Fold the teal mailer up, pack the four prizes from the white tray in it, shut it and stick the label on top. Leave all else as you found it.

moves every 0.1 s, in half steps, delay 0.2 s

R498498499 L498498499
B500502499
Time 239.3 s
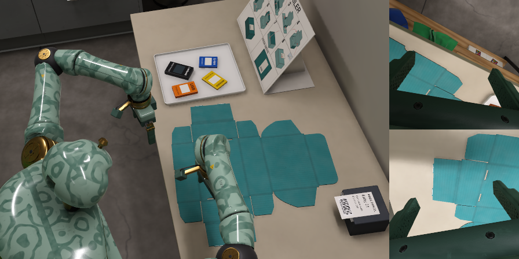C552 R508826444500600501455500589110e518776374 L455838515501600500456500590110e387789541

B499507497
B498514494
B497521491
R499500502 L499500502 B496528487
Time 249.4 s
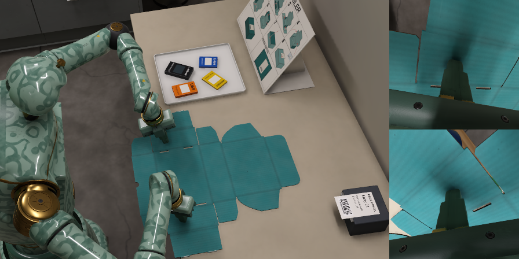C552 R486870451522597505407519532000e457825379 L469870527522597504595477520000e430808591

R499458522505514511500 L485442477501500498540
R508460543511528515500 L475444447503500490533
R513484559518542523500 L462468420505500484537
R516498566521548525500 L458482405504502481500
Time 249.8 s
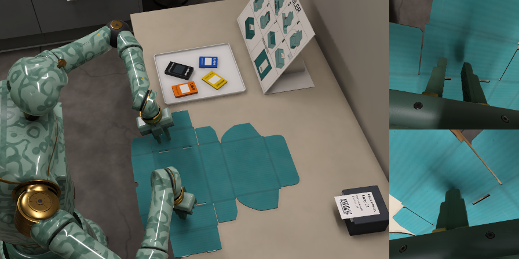C552 R487865454517598507409513539000e461821383 L467862523524597505595476520042e433802587

R516500569522548524500 L459488403504502481533
R516504569522546524500 L463508416503502482500
R515510563521542523500 L473532433502502487507
R509526542513526512500 L488560462500500493500e521548448
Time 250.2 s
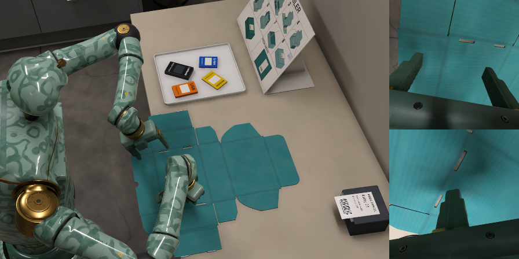C552 R490864469503598519428489569000e466822393 L458859503537592508591462518104e444794567

R503538517508510503500 L501574488500500497500
R500528503503502500500 L504550501
R500508500 L502518501
hold
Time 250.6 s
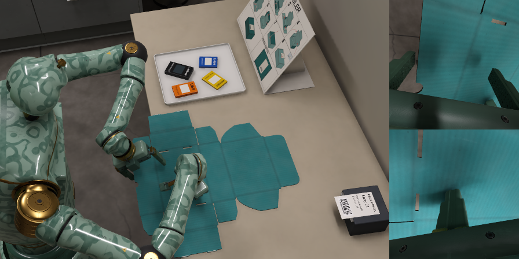C552 R492870476498596526441478578000e466826396 L456871496542590509589457518110e446802560

hold
L509502504
L517504507500500500490
L511488505
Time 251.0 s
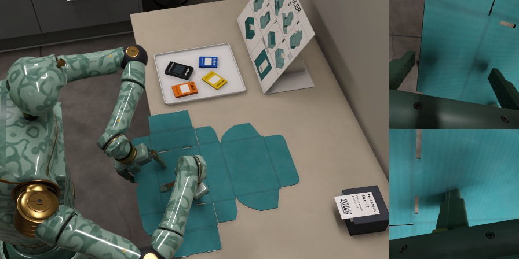C552 R492870476499596527442478578000e465827396 L457873496542590508589457517110e446805561

L500468500500500500474
L498450499500500497500
L501442498500500500476
L504448501498498513500
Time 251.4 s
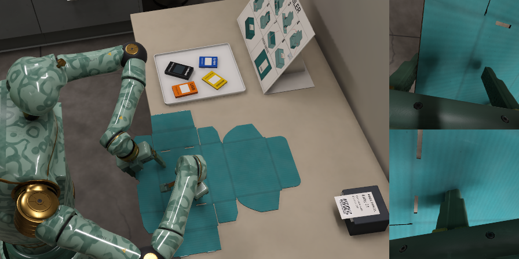C552 R493870476499596527442478578000e465827396 L458869497542590508589457517081e446800562

L513460502494498528477
L518476503492500534500
L520490503491500536479
L513502502491498536500
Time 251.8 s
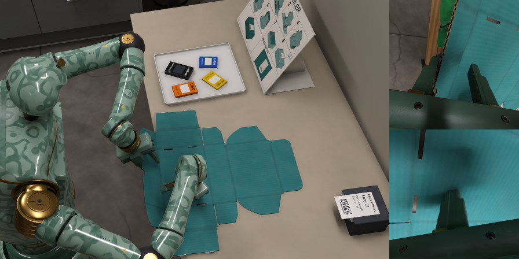C552 R493870476500596527442478578000e465827396 L459860497533594507592466518035e445795564

L507510500492498534500
L504510501495500521485
hold
R496500495
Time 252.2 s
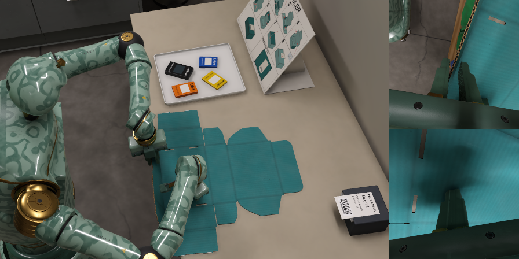C552 R493870476500596527441478578000e465827396 L462859498506600501598494519010e444799568

R497468483
R496434465
R483428445
R471444429
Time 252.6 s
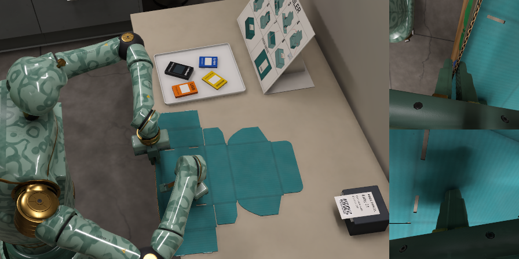C552 R492866474499596527442478578000e465823393 L462859497506600501598494518004e444799568

R461456422
R456460418e457478424
R454462417
R452466417
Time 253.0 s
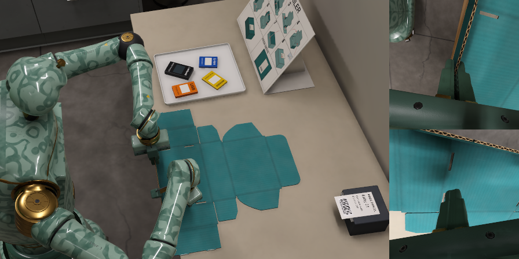C552 R485854459500596527442478578000e458816377 L462859497506600500598494518003e444799568

R445474423
R440486436
R435516470
R439544505
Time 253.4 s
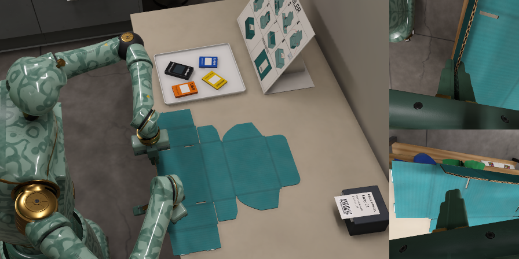C552 R474847442500596527442478578000e445811362 L462859497506600500598494518003e444799568

R466556520
R490554520
R499534512
hold
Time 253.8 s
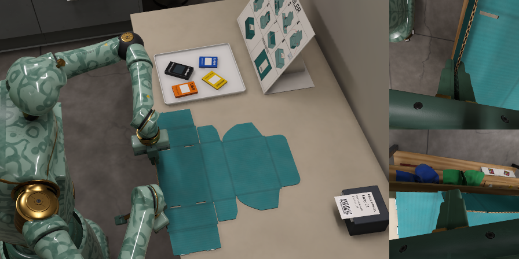C552 R465857442499596526441478578000e443815361 L462859497506600500598494518003e444799568

hold
hold
R533498509503502502500 L487506498501494506500
R563496519509506504500 L479500495501492506500
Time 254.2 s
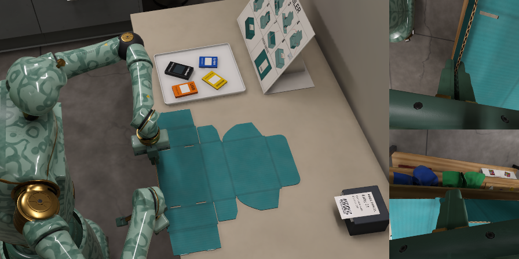C552 R465860443499596526441478578000e443816361 L462859497506600500598494518003e444799568

R564496525511508505500 L479500492499494504500e502500494
R547496530512508507500 L479500492500494503500e502502494
R538496543512510507500
R529496556512512507500 L493500500
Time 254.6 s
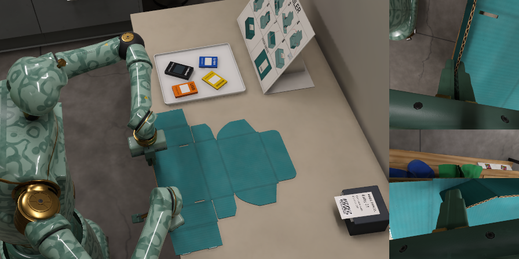C552 R477859448496594534446469579000e448818366 L459859496505600501597495524003e444798567

R515498563510514510500
R498498563509516512500
R483498557506516512500
R473498550506514512500 L497500498
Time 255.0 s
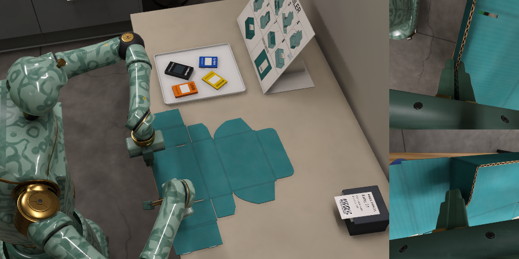C552 R481859461492591541457459581000e455821374 L458859496504600501597495525003e444798567

R463500540506514512500
R455500531503514512500
R454500518502516514500
R460500510501516516500
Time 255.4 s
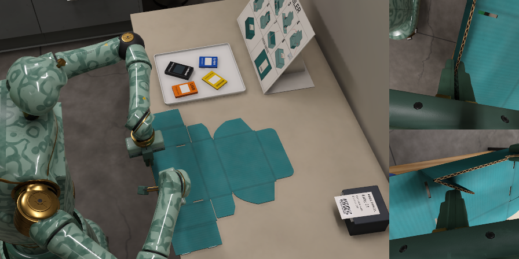C552 R473859470489588545470454584000e457823378 L458859496504600501597495524003e444798567

R475502504500510510500
R491496498502502504510
R522472487506500502508
R553448475510500503515
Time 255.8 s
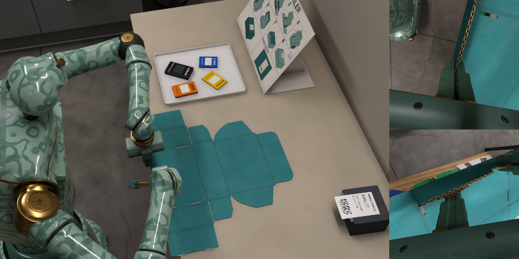C552 R469859471487587547481451585000e457823377 L457859496504600501597496522003e444798567

R574444470513500502500
R581456468513500502517
R588474465514500501500 L499498502497500500500
R593490464514502501512 L499494504494500501500
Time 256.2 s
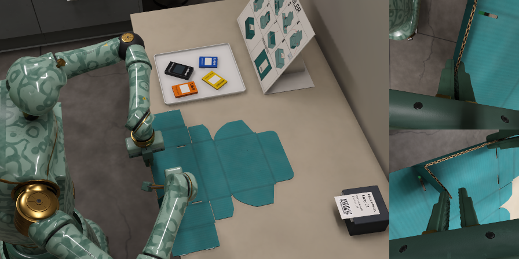C552 R483848465485582555482443580027e456819375 L458859496504600501597496524003e444798567

R593500464512502501500 L499490504491500498500
R593502464512502501512 L498488503490498497500
R593502464512502501500 L496488505488498499500
R592506466510502500509 L496490505488500499500
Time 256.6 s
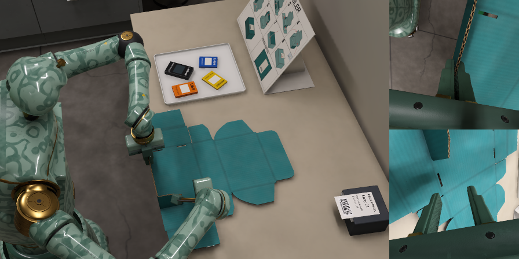C552 R503847457484576563483435574051e458820378 L458857497506600496597495524003e443799570

R582526473510502500500
R566548484508502499500
R540568502
R513572522
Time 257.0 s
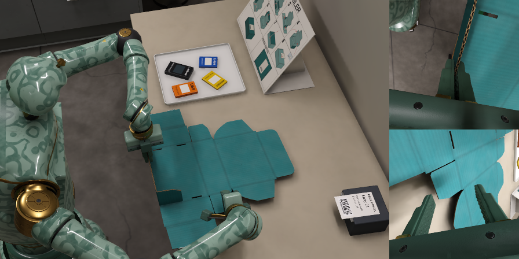C552 R521852451484570569484429568060e463822387 L457856497507599492597496524003e441799573

R494550542
R487516555
R485486558491500498500 L500504497503500502500
R486468552484500495500 L501510496508500503500
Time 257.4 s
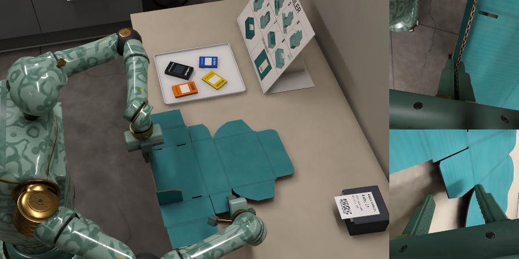C552 R522862459485570569484429569060e464827393 L457856497506599492597496524003e441799573

R486464549479500495500 L502514491510500503500
R486470549475500494500 L502514491510502503500
R486482552472500494500 L499508494506502502500
R485492554470500493500
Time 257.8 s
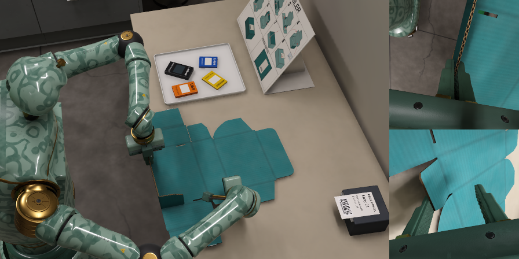C552 R519856468487579560482439577060e466823396 L458858496505600499597496525003e443798569

R484506555469500492500
R485516554469500492500 L497500500502502501500
R487528548470500493500
R490534540473500493500
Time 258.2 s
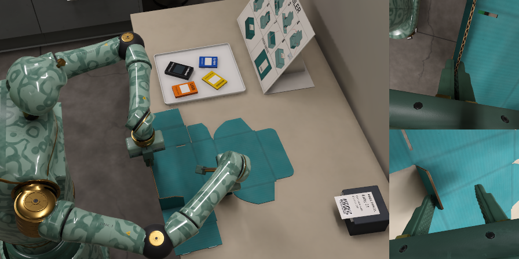C552 R516857482492593537479462590060e471815410 L458859496505600500597495525003e444798567

R492540531476500492500
R493540522479500495500
R495538514484500495500
R497530508486500495500
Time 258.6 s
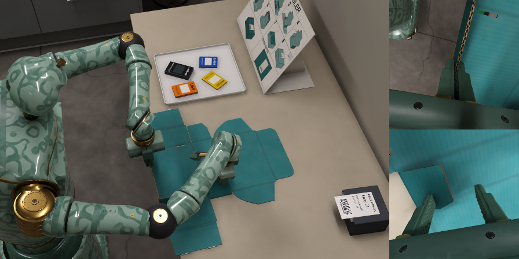C552 R515865489496598519478481596060e472815422 L458859496505600500597495524003e444798567

R499518502492500497500
R500506497497500500500
R503476482493500510500
R508444466488498516492
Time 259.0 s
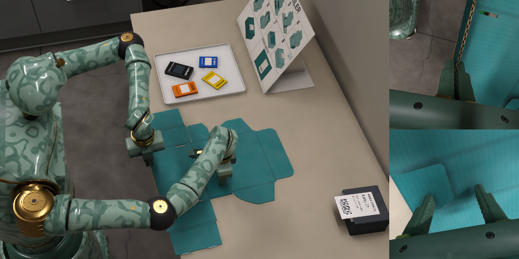C552 R515868490498599511478488597059e472815426 L458859496505600501597495524003e444798567

R510446455488498513500
R510470450490498510485
R511484448491500508500
R511490451491500508490
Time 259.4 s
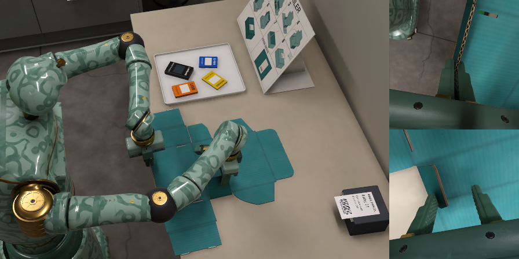C552 R516860482489599503478494597044e473809429 L458859496505600501597495524003e444798567

R510510463492500507500 L502500501500500510500
R509532474494500505490 L504500501498500516500
R508542479495500506500 L506500502496500519500
R509540482496500505500 L506500502497500518500
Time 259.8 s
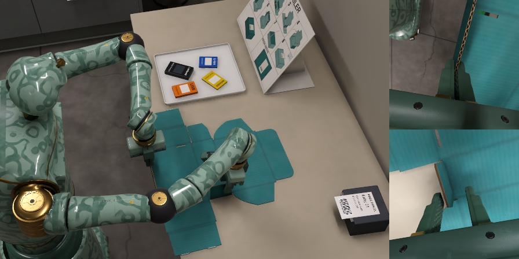C552 R519862472483598498478499598024e473809428 L458859496499600499597501524003e444799567

R503524490498500503500
R501506496 L500502500501500506500
hold
R500500500500500500476
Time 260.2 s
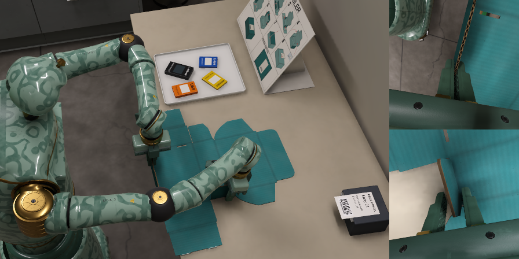C552 R520867470480598496478499598024e472812431 L459859496492600498597508524003e444800567

hold
hold
R504500495498500499500
hold
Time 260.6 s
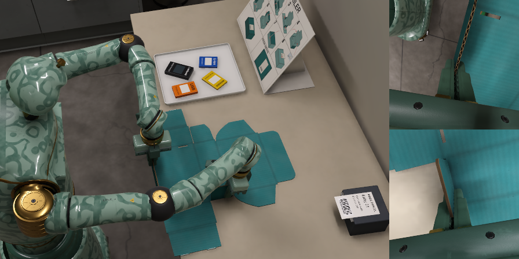C552 R520867470479598496478499597002e472812431 L460859496493600498597508523003e444800567

hold
R502490497501500488505
R501480498503500480500
R492474497506500472500
R484470495507500470500
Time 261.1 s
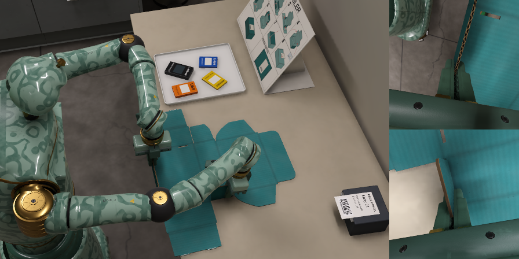C552 R520866470485599497477499597003e473811425 L460859496493600498597508523003e444800567

R476470492508500469500
R469474492509500472500 L498502503502498504500
R462478494509498474500 L500502503
R461482496509498474500
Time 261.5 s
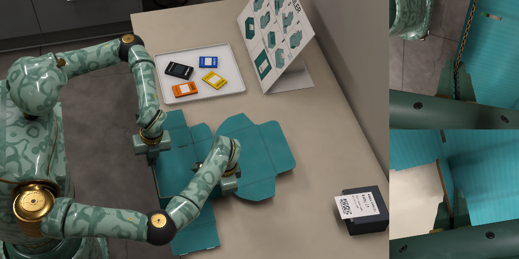C552 R517861469509600501478501597003e471810407 L459859496492600497597509522004e444800567

R458488496509498474505
R456492495509498474500
R456498495509498474500
R456504495507498478500
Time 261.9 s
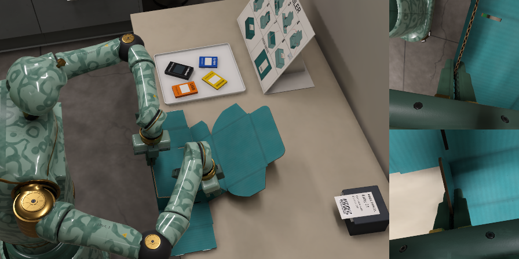C552 R510858467533594506478501598003e468811395 L459859496491600499597509522004e444799567

R458510496507496478500
R462514497507496478500
R467518498507498478500
R474520498508498476500
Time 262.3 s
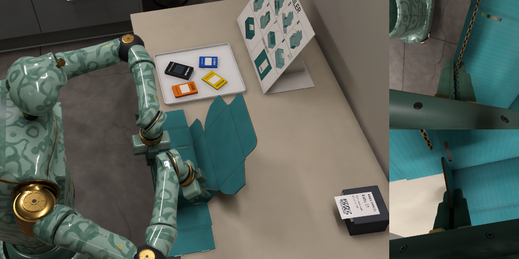C552 R503859465552585512478500598003e465814388 L459859496491600499597509522004e444799566

R484516501509498472500
R493512502507498470500
R502508504508498469500
R505504504508500469500
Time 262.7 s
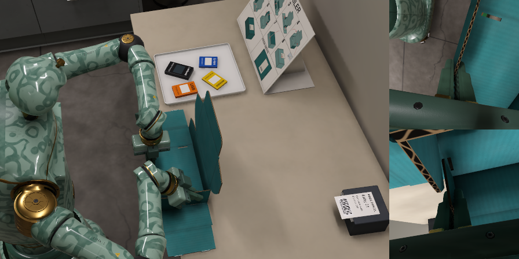C552 R499860465568572515478500598003e462819385 L459859496491600499597509522004e444799566

R503506502506508482500
R502510504503514492500
R500510503502512497500
hold
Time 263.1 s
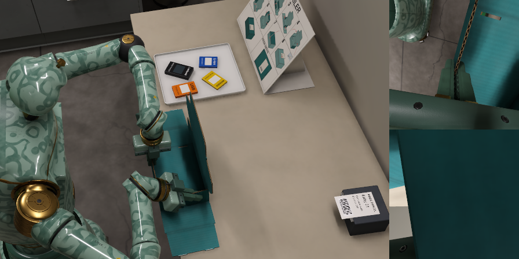C552 R499861466581557517480500598003e461827386 L460859496492600499597508523003e444800566

R502512501
hold
R502512501500504500490 L498498499499498504521
R502514501
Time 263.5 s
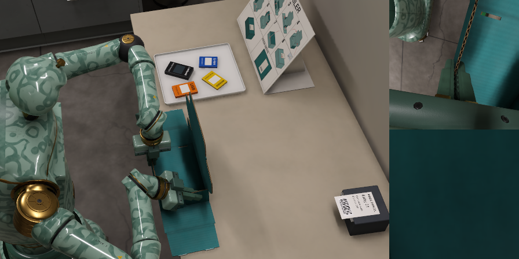C552 R499861466582556515482499598003e461827386 L459859496492600499597508523003e444800567

R502518501 L499492502498498503500
R502518501501500498500 L498458509
L495426521499498502492
L481438546498498496500
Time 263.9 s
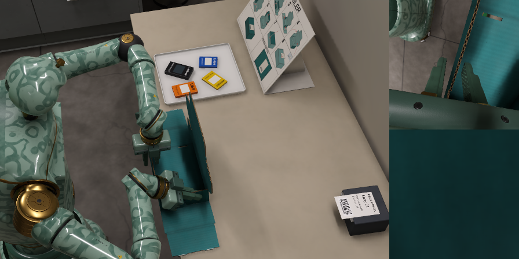C552 R499861466582556514484500599002e461828387 L459855497491600498597509524024e444797568

L467470572496496492493
L459492586496494492500
L458504588496494492492e436516597
Re502502501 L458514584496494492500e431528591
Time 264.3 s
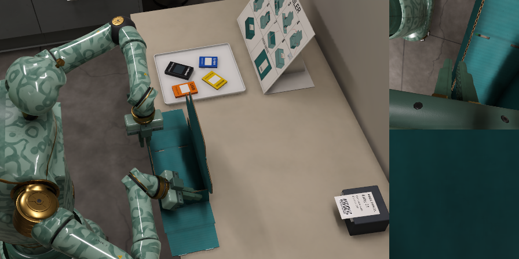C552 R499861466582556514484500599002e461828387 L452846511496600495596505526008e435791583

L464526576496494492500
L484548548
L508562523500498500500
R503518500 L534544515494488501500
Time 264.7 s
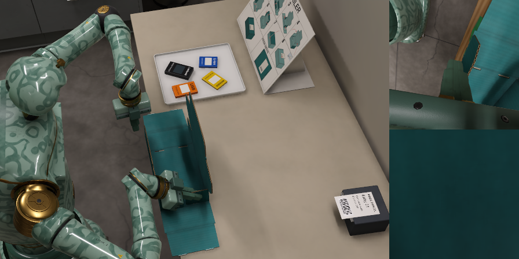C552 R499861466582556514484500599002e461827387 L445852526503600491595500530000e422799599

L553516516490478500500
L564502507486474499500
L569500494483472500500
L564500477480472500500
